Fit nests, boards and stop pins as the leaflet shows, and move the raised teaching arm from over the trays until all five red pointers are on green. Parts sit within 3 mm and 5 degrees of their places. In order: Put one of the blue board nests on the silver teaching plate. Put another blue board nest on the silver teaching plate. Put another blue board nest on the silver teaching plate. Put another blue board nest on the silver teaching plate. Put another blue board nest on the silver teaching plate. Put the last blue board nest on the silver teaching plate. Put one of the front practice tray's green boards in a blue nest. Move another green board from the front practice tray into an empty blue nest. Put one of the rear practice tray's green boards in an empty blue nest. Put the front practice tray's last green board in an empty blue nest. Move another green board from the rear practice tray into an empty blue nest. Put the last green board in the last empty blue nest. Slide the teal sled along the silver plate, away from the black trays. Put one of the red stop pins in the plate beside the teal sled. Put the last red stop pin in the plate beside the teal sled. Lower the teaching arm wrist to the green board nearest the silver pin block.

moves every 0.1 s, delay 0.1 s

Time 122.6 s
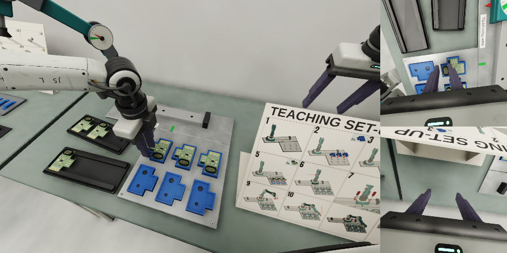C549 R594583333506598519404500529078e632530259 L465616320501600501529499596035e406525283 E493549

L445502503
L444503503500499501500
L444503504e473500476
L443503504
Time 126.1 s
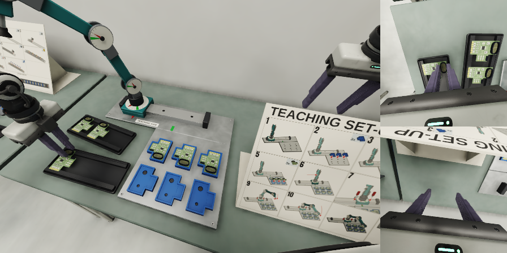C549 R594583333506598519404500529078e632530259 L396624325500600500527500596020e375532257 E493549

L505488499
L511484497
L524485494
L538489490499501499500
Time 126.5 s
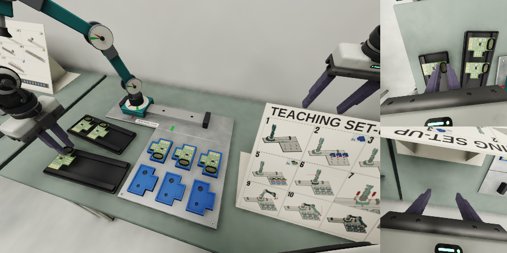C549 R594583333506598519404500529078e632530259 L400619324500600500526500596020e375530256 E493549

L547493488
L552497486
L554499485499500499500e512494516
L554500485498500498500e515494519
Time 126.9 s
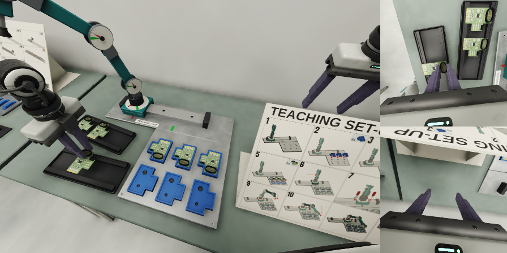C549 R594583333506598519404500529078e632530259 L421616318500600500527500596020e377528259 E493549

L554500486e518494521
L554500486e520495522
L554500486499501499500e522497523
L554500485e526497524
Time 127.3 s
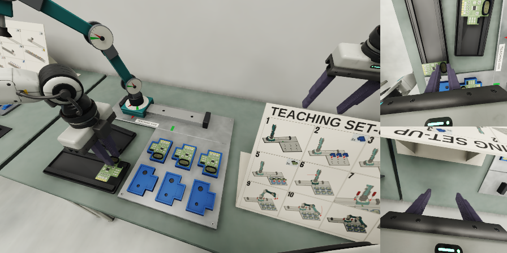C549 R594583333506598519404500529078e632530259 L444616311502600498527502596020e385525268 E493549

L553500485499500498500e530496524
L553500486499500498500e531498523
L554500486
L554500485499501499500
